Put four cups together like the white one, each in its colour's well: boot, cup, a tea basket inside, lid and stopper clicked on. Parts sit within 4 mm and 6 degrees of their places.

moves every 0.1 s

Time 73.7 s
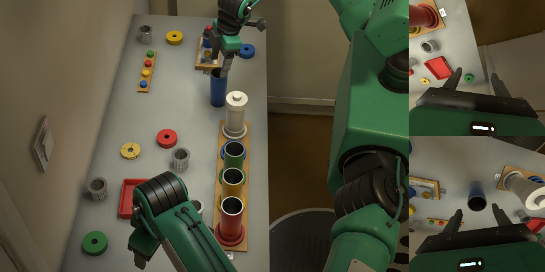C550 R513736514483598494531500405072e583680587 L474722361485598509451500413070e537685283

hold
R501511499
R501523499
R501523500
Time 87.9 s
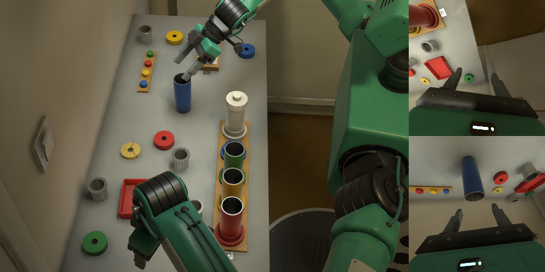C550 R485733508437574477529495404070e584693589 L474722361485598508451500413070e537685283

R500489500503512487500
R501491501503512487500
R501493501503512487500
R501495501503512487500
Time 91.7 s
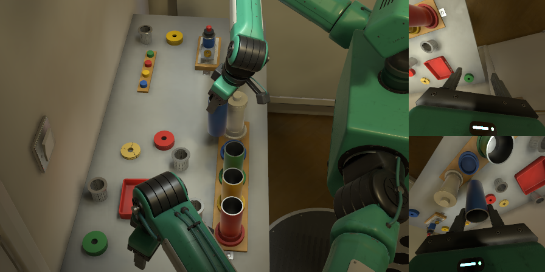C550 R512726465473594521441500419051e533668546 L474722361485598509451500413070e537685283

R532513486499509500500e488501480
R520516493500506500500e490507488
R510514498e494507494
R504509500
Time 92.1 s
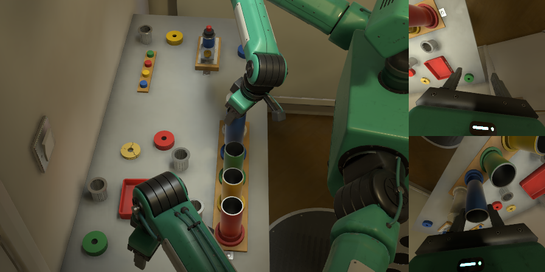C550 R521731461475594523433500426051e529669540 L474722361485598509451500413070e537685283

R502504500
hold
hold
hold
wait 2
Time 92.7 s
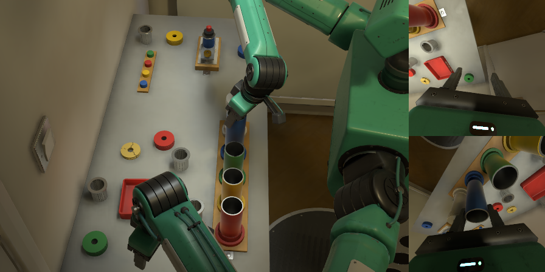C550 R522733461475594523433500426051e529670540 L474722361485598509451500413070e537685283

R501499502
hold
hold
hold
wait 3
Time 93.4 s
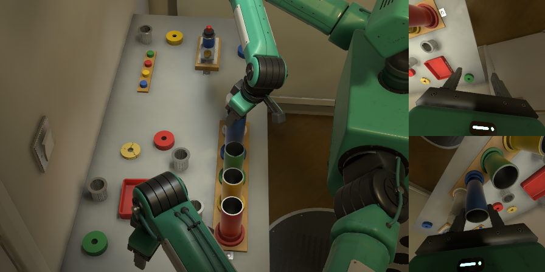C550 R522733461475594523433500426051e529670540 L474722361485598509451500413070e537685283

R502506501
R502512500499500500500
R502514500
R501513501
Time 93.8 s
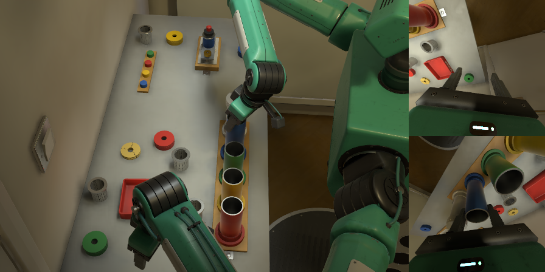C550 R522739461475594522433500426051e528673540 L474722361485598509451500413070e537685283

R501513501
R502512500
R502509500
R501506501
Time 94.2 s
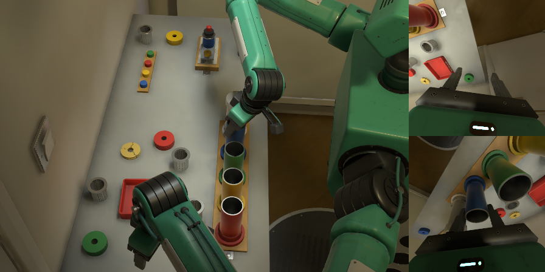C550 R522744461475594522433500426051e527676540 L474722361485598509451500413070e537685283

R501503501
hold
hold
R501500501500500500512
hold
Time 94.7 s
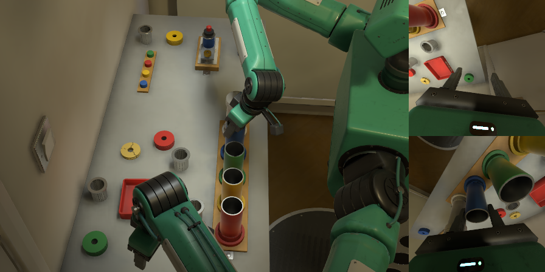C550 R522744461475594523433500426061e527677540 L474722361485598509451500413070e537685283

hold
hold
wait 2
R501487500
R498474500
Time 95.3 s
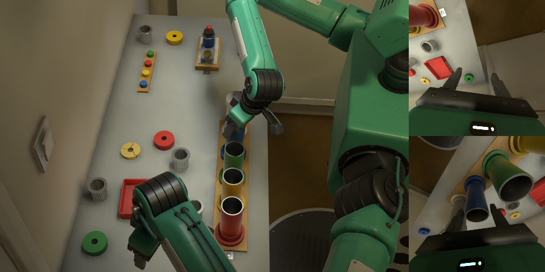C550 R522742461475594522433500426063e527676540 L474722361485598509451500413070e537685283

R488466498500499500500
R475466495500497500508
R462479491500496500500
R454495489500495500500
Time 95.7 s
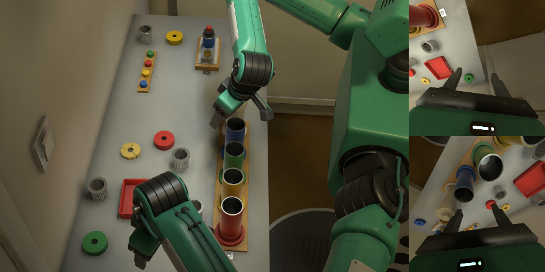C550 R511730459474594521436500423071e528670539 L474722361485598509451500413070e537685283

R452508489500495500500
R454517489500495501500e490512487
R460527490500496501500e489516486
R467534492500496501500
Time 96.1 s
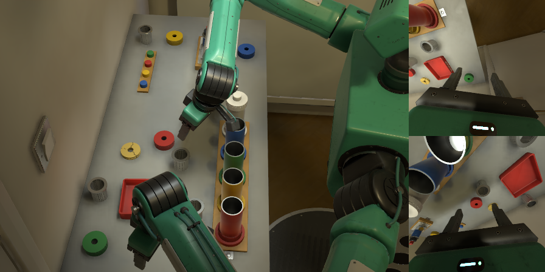C550 R491737454473594520441500419071e524675533 L474722361485598509451500413070e537685283

R480535495
R491530498
R498520500
R501511500
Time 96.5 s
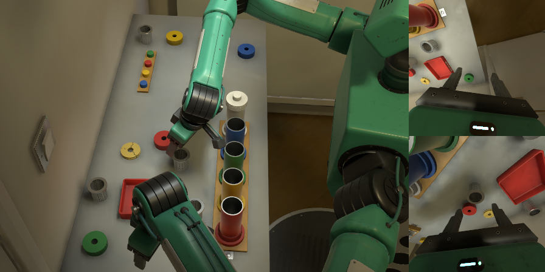C550 R485750452472594519443500418071e521682530 L474722361485598509451500413070e537684283

R502504501
hold
R501500501
hold
R501501500
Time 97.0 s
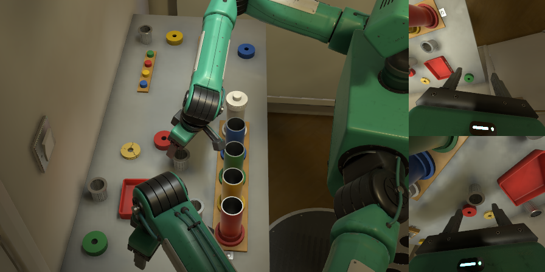C550 R485751452472594519443500418071e521683530 L474722361485598509451500413070e537684283

R501508500
R501516501
R501517501
R502513501
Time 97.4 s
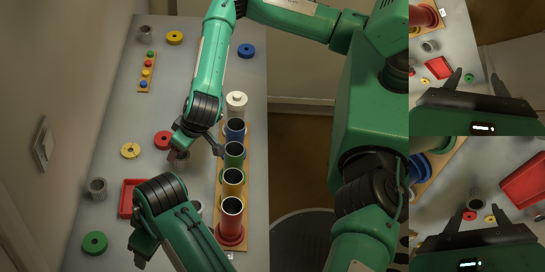C550 R485757452472594519443500418071e521686530 L474722361485598509451500413070e537684283

R502508501
R501505500
hold
hold
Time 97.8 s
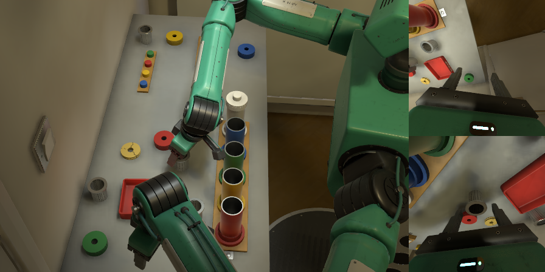C550 R485760452472594519443500418071e520688530 L474722361485598509451500413070e537684283

R501499501500499500476
hold
hold
hold
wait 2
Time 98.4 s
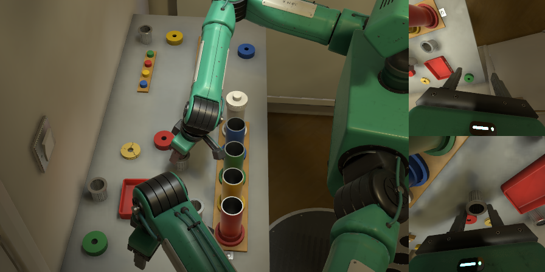C550 R485760452472594519444500417049e520688530 L474722361485598509451500413070e537684283

R501487501
R502474500
R505462499500498500500
R508454498500497500500
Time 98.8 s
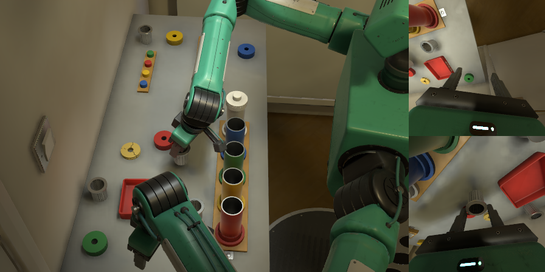C550 R485750452472594519445500417049e521683531 L474722361485598509451500413070e537684283

R514452496500495500500
R521454493500492500500
R528458491500489500500
R533463489500486500500
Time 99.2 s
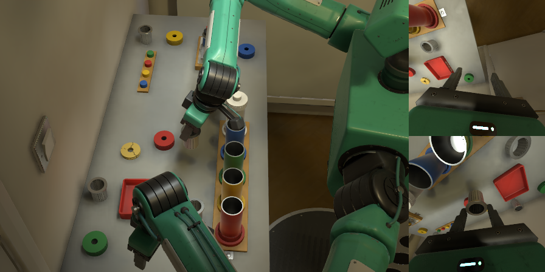C550 R492732449470594516453500412049e524671532 L474722361485598509451500413070e537684283

R537468488500484500500
R539473487500484500500
R541479486500483499500
R540487486500483499500
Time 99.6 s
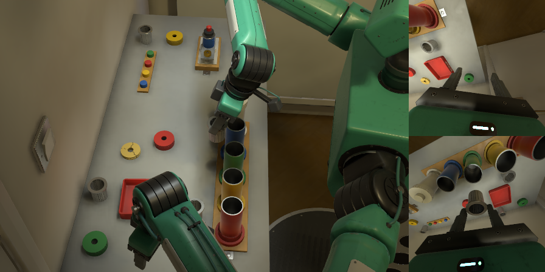C550 R510718443467594507479500402049e526664531 L474722361485598509451500413070e537684283

R531501490500488500500
R520512494500492500500
R510514497
R503510500
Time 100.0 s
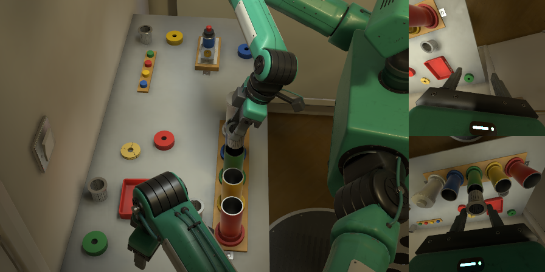C550 R519721439466594502492500400049e525665529 L474722361485598509451500413070e537684283

hold
hold
R502499500
hold
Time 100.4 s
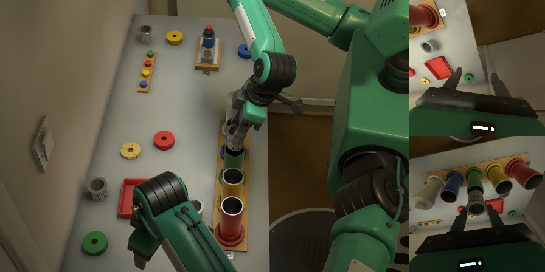C550 R520722439467594503492500400049e525666529 L474722361485598509451500413070e537684283

hold
hold
R501499501
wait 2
R501505501
R501512501e499504501
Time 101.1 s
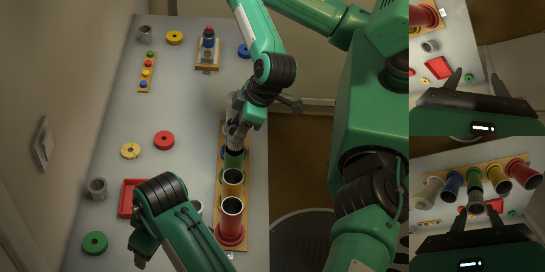C550 R520722439467594503492500400049e525667529 L474722361485598509451500413070e537684283

R501519501
R501522501
R501523501499500500500
R501520500
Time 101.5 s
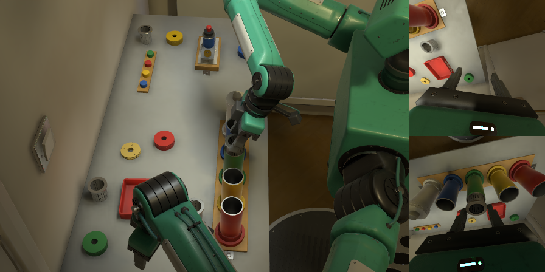C550 R519732439467594502492499400049e523671529 L474722361485598509451500413070e537685283

R502515501
R502508501
R501503500
R501500500
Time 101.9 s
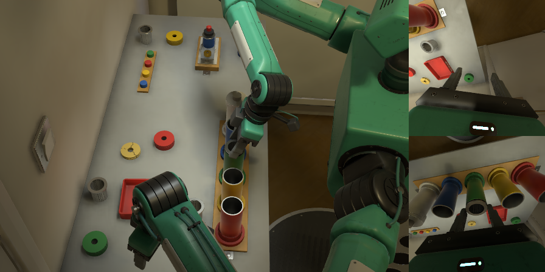C550 R520737439467594502492499400049e522674529 L474722361485598509451500413070e537685283

hold
hold
R501499501500500500513
hold
hold
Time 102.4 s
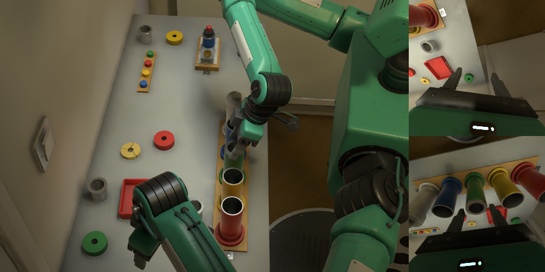C550 R519737440467594502492499400062e522674529 L474722361485598509451500413070e537685283

hold
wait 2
R499490497
R494481493500499499508
R485482482500497497500
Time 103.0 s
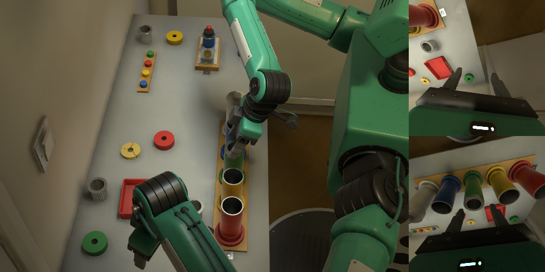C550 R518733438468595502493499400066e522672528 L474722361485598509451500413070e537685283

R476488472500496495500
R472497467500496494500
R471505466500496495500
R472512467500495495500
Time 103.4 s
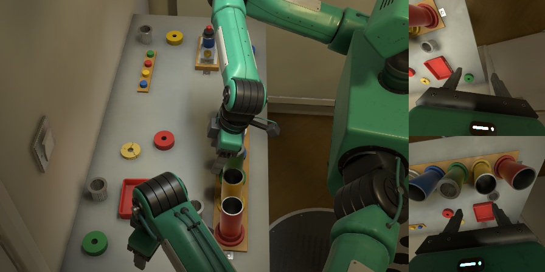C550 R506732424475597500499500400070e518674516 L474722361485598509451500413070e537685283

R475517469499496495500
R478525473499497496500
R482532479499497497500
R489532487
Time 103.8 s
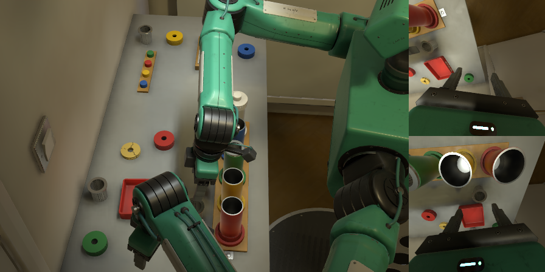C550 R496742412483598499504500400070e515682504 L474722361485598509451500413070e537685284

R496527495500499500500
R500518499
R501509500
hold
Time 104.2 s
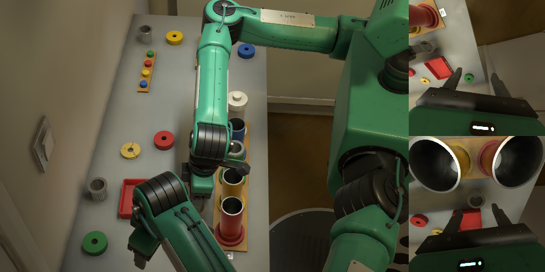C550 R494751410483599499505500400070e514687502 L474722361485598509451500413070e537685284

hold
R501499501
hold
R501501501
R501508501
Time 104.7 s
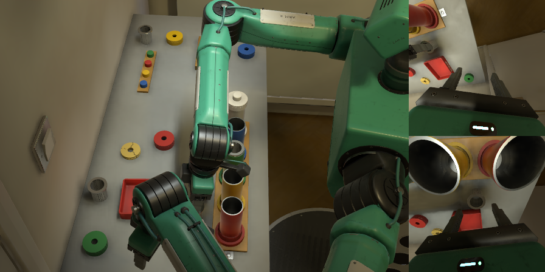C550 R494752410483599499505500400070e514687502 L474722361485598509451500413070e537685283

R501516501
R501517501
R501513501
R501508500
